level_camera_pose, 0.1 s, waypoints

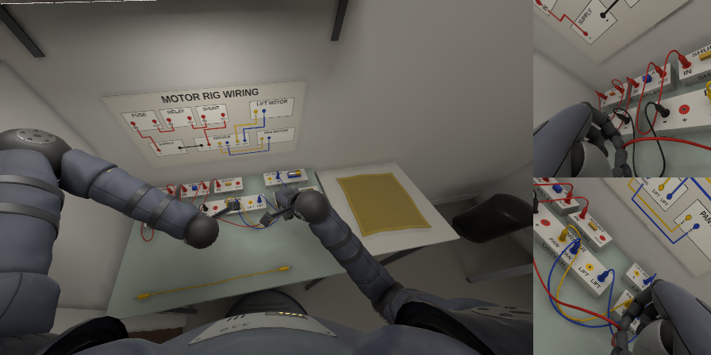R 55 547 285, 3 100 -3, -35 4 94, 0, tips 18 38 107, 19 51 108, 7 45 62, -10 43 56, -22 42 51. L -235 557 247, -18 98 3, 65 15 -74, 0, tips 18 -44 107, 19 -56 108, 6 -45 63, -11 -43 56, -22 -42 51. Base. Camera 676, 0 78 62, 100 0 0
R514637321503600497465504594000t500500500i500500500m500500500r500500500l500500500 L441639312482598503565515426000t500500500i500500500m500500500r500500500l500500500 B500500500

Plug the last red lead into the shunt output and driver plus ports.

R503634327488599492463503593000t501511494i502491494l501500500 L442637318491599512571515431000t503485489i503515490l501501502
